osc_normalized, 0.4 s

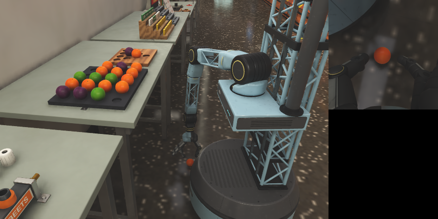R 275 -342 98, 0 40 -92, 100 0 0, 68, tips 0 -47 176, 30 125 157, 0 44 178, -30 124 157. Camera 448 1068 1318, 1 -86 -51, -100 0 -2

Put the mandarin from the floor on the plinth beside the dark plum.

[-0.010, 0.019, -0.263, 0.001, 0.000, -0.014, 0.10, 0.000, 0.000, 0.000, 0.000, 0.000, 0.000, 0.000, 0.000, 0.000, 0.000, 0.000, 0.000]
